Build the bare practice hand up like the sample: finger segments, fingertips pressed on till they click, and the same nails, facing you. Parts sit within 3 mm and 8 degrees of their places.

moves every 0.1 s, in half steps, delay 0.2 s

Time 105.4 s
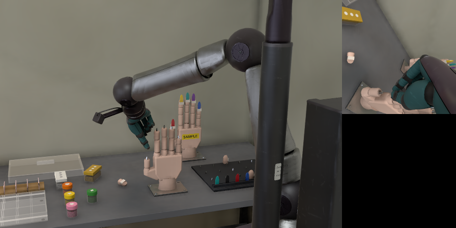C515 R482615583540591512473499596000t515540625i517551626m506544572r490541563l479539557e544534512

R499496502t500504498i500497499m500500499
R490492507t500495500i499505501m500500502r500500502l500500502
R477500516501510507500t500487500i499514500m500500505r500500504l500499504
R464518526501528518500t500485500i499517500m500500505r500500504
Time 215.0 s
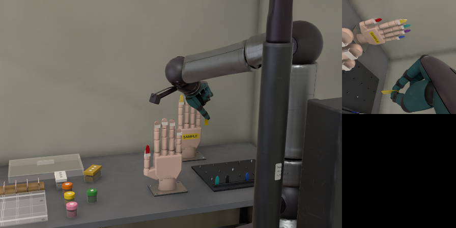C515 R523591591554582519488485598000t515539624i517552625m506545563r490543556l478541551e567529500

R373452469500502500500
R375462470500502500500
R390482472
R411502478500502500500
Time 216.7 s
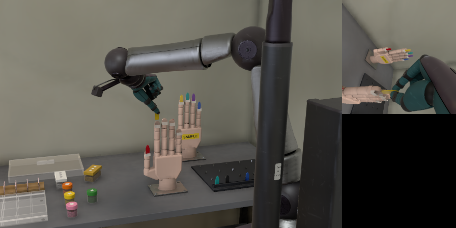C515 R490588583554582520488484598000t516539624i517552625m506545563r490543556l478541551e549532511

R503514503502494501500
R501516503
R502518501
R503518497
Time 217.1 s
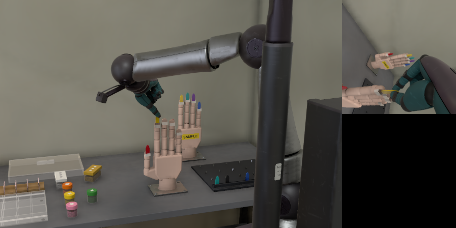C515 R490590583552582526481482596000t516539624i517552625m506545563r490543556l478541551e551532510

R503514497
hold
R503502499
hold
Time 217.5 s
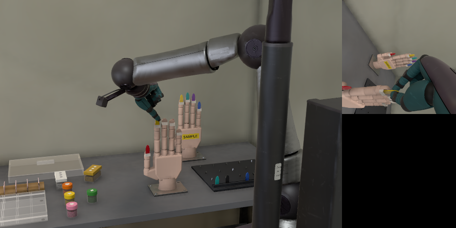C515 R490593583552582526480482596000t516539624i517552625m506545563r490543556l478541551e550532510

hold
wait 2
R504500500
hold
hold
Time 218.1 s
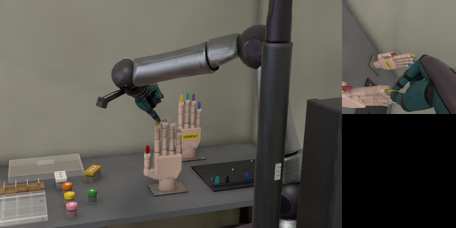C515 R490593583552582526480482596000t516539624i517552625m506545563r490543556l478541551e550532510

hold
Rt501507498i500495498
Rt500502499i500498499
R503498499t500499500i500501500
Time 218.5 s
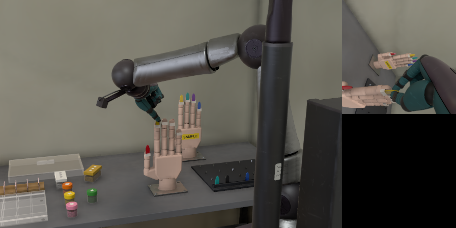C515 R490593583552582526480482596000t516539624i516552625m507545563r490543556l478541551e550532510

Rt500496500i500503500
Rt501495500i500505500
Rt500491500i499510500m500500502r500498503l500499502
Rt500495500i499508500m500499507r500497504l501498505
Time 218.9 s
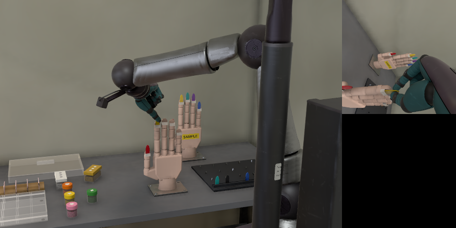C515 R490593583552582526480482596000t515536624i517555625m507545563r490543556l478541551e550532510

Ri499505500m500499505r500499505l500499504
Rm500497505r500499503
R503496499m500499504r500500502l500500502
R504490500r500500502
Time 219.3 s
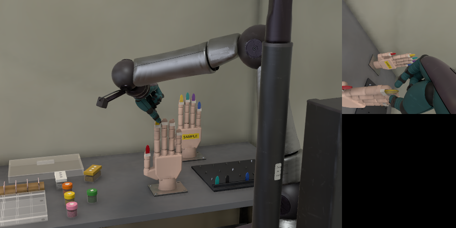C515 R490593583552582526480482596007t515531624i516562625m507543569r490541561l478540555e550532510

R509474500r500500502
R515460500m500501502r500500502l501500502
R534458502499500502500r500500502
R557468506498500504500r500500502
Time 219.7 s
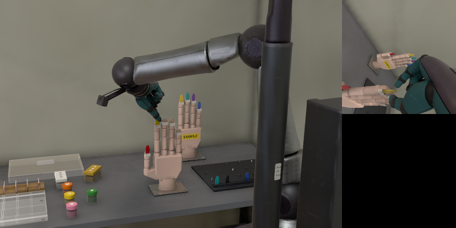C515 R491591583552582526480482596006t516531624i516562625m507543572r490541563l478539557e552532509

R583498511498500505500m499500501r500500502l500500501
R599530514497500507500
R608562513497500507500
R608582513497500507500l500500501
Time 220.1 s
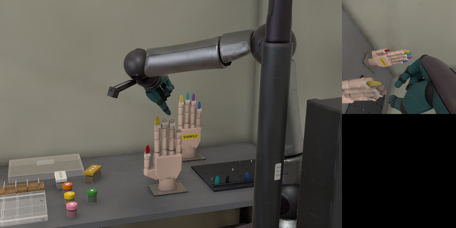C515 R503590585549583525481483597007t516531624i516562625m506543574r490541566l478539559e560530504

R604596512496498509500
R600602512496498509500
R594608511495498511500
R589612512496500509500
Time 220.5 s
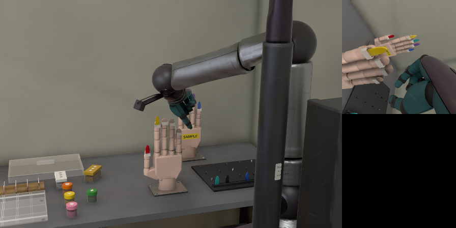C515 R517603587546586524481484597007t516531624i516562625m506543574r490541566l478539560e567529499

R584616509496500509500
R579618509496500509500
R567614506496500509500
R553604504497500507500
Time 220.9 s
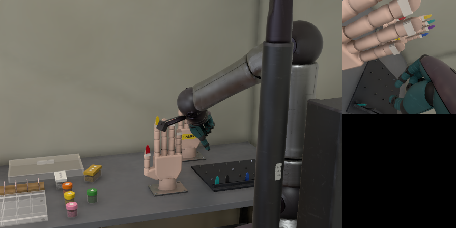C515 R531621589542588522481485597007t516531624i516562625m506543574r490541566l478539560e568529499

R534586502
R522566501
R511542500
hold
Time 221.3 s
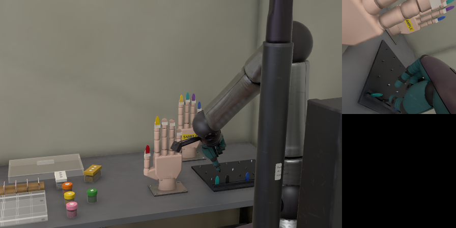C515 R537637590539590521482485597007t516531624i516562625m506543574r490541566l478539560e563529504

hold
hold
hold
R500510500500498500500
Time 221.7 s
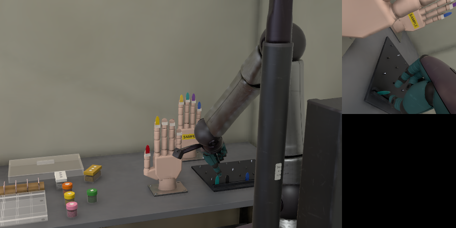C515 R538639590539590521482485597007t516531624i516562625m506543574r490541566l478539560e562530506

R497522501
R498528499
R500528500
hold
R503510499
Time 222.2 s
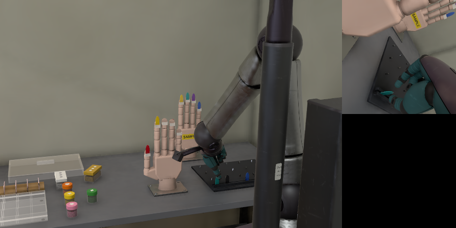C515 R537642590539590521481486597007t516531624i516562625m506543574r490541566l478539560e559530509

hold
hold
hold
Rt499504500i500496500
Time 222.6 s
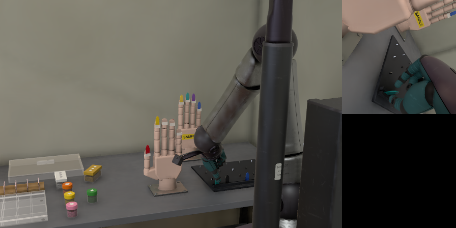C515 R537644590539590521481486597007t516531624i516562625m506543574r490541566l478539560e559530510

hold
Rt499504500i500495500
Rt500504500i500495500
Rt500504500i500495500
Rt500504500i500495500
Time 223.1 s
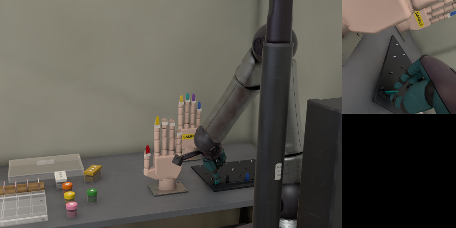C515 R537644590539590521481486597000t515535624i516557626m506543574r490541566l478539560e559530510

Rt500504500i501495500
Rt500504500
Rt501502499
Rt501506498i501493497m501500499r500500499l501500498
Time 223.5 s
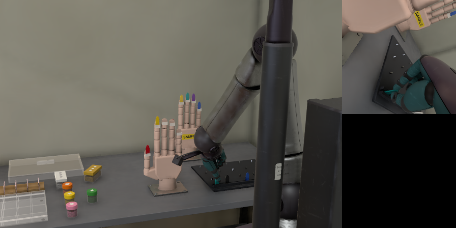C515 R537644590539590521481486597000t515539625i516554626m506543574r490541566l478539560e559530510

R502498501t501508497i501491496m501500497r500500497
R502488501l501500497
R500474500t501510497i501491497m500500497r500500497
R496450498t501509497m500500497r500500497l501500498
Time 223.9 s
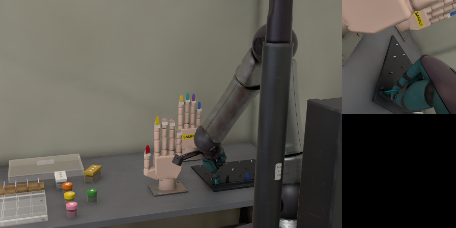C515 R537644590539590521481486597000t515539624i517552625m507543572r490541564l479539558e559530510

R492426499m500500497l501500498
R479400497500502500500m500500497r500500497l500500498
R468380494500504500500
R453368492499506502500m500500497r500500497l500500498
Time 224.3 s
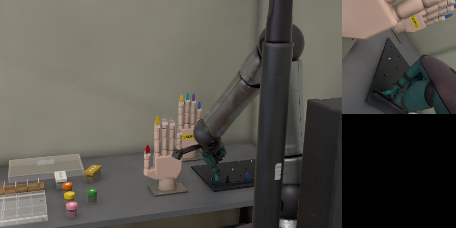C515 R536636590539590521481485597000t515540624i516552626m507543569r490540561l479540555e564529503

R443366490499506502500
R434368490499506502500m500500497r500501497l500501498
R427370487
R421374486500506500500
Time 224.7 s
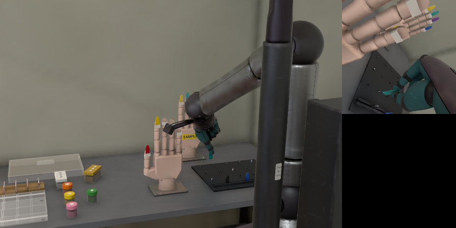C515 R529616589539590520484485598000t514540624i516552626m507543566r490540558l479540553e570529496

R414378486500506500500t503508498m500501499r499501499l500501499
R407386487500506500500
R401396486499506502500
R401422486t502509497m500501499r500502499l500501499
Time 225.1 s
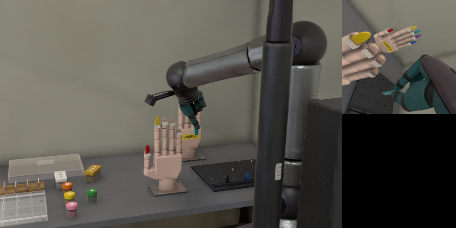C515 R514593587539590519487485598000t515540624i516552626m507544564r490542556l478541552e569529498

R407450487499504502500
R430486490
R455508493
R477514496
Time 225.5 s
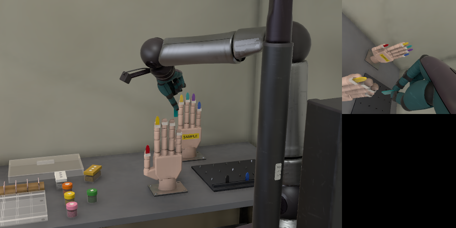C515 R499584585539590517490485598000t515540624i516552626m507545563r490543556l478542551e561530504

R493510497
hold
hold
hold
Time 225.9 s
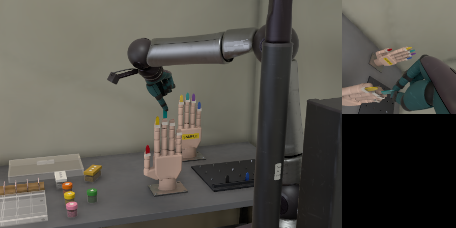C515 R496585585539590517490485598000t515540624i516552626m507545563r490543556l478542551e558530506

hold
R503506499503490497500
R503514497505482494500
R503516499505482494500
R502516501
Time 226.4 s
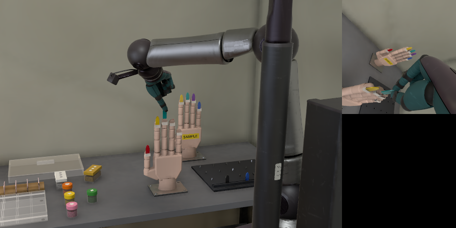C515 R496586585539590519488485598000t515540624i516552626m507545563r490543556l478542551e559530505

R503514503503494499500
R503516503
R504518502
R503518499
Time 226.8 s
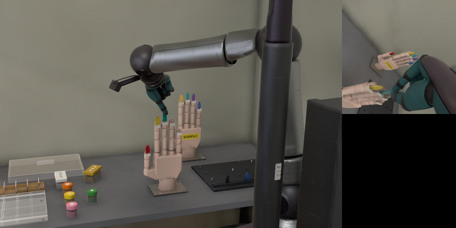C515 R496589585540589523481483597000t515540624i516552626m507545563r490543556l478542551e560530505

hold
hold
R503506499
hold
